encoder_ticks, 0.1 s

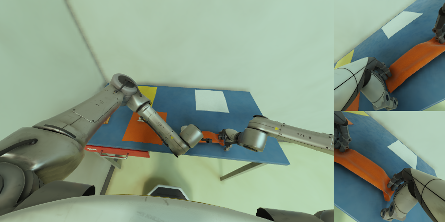R joints 35 75 -62 124 -143 58 -113, 443 -299 156, -13 -1 -99, 99 5 -13, 59, tips 12 13 134, 25 89 135, 6 88 135, -11 89 132. L joints 77 16 -109 117 37 -85 135, 439 -84 157, -14 -1 -99, -99 -7 14, 60, tips 12 -13 134, 25 -89 135, 7 -88 135, -11 -89 131. Torso joints 850. Base. Head 6 50. Camera 131 6 796, 64 7 -77, 11 -99 0
2443,2906,1343,3456,418,2704,761,59,12,13,134,25,89,135,6,88,135,-11,89,132,2923,2232,808,3383,2471,1078,3584,60,12,-13,134,25,-89,135,7,-88,135,-11,-89,131,850,0,0,2048,2117,2618

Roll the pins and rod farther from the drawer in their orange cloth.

2442,2906,1340,3454,422,2705,758,59,12,13,134,25,87,135,6,89,135,-11,89,132,2922,2231,809,3383,2475,1080,3583,59,13,-13,134,24,-87,136,7,-89,136,-11,-89,131,849,0,0,2048,2118,2618
